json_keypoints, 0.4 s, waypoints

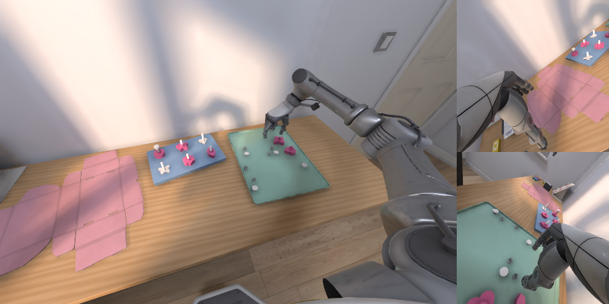R 666 -376 114, 0 0 -100, -1 100 0, 43, tips 12 10 134, 16 91 135, 7 47 80, -11 43 71. L 380 500 325, 0 0 -100, -100 0 0, 104, tips 9 10 133, 25 -112 135, 7 -113 135, -11 -113 131. Base. Head -15 44. Camera 133 -20 595, 69 -18 -70, -26 -97 0
{"right": {"points": [665.9, -375.2, 233.6, 666.7, -406.9, 113.7, 665.8, -344.1, 113.6], "thumb": [12.0, 10.3, 133.9], "index": [16.3, 91.3, 135.4], "middle": [6.6, 47.3, 80.3], "ring": [-10.6, 43.2, 70.9]}, "left": {"points": [380.4, 499.9, 445.2, 318.3, 499.7, 325.3, 442.0, 499.6, 325.1], "thumb": [8.8, 9.9, 133.1], "index": [24.9, -112.4, 134.9], "middle": [6.5, -112.6, 135.3], "ring": [-11.4, -113.3, 131.3]}, "base": [0.0, 0.0, 0.000], "head": [-0.259, 0.774]}

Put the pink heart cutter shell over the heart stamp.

{"right": {"points": [639.2, -462.5, 201.9, 643.1, -493.8, 81.9, 635.6, -430.7, 82.0], "thumb": [11.7, 10.6, 133.9], "index": [16.4, 90.7, 135.4], "middle": [6.6, 47.3, 80.4], "ring": [-10.6, 43.7, 70.4]}, "left": {"points": [380.2, 499.8, 445.3, 318.2, 499.7, 325.4, 441.9, 499.7, 325.2]}, "base": [-0.1, 0.1, 0.000]}
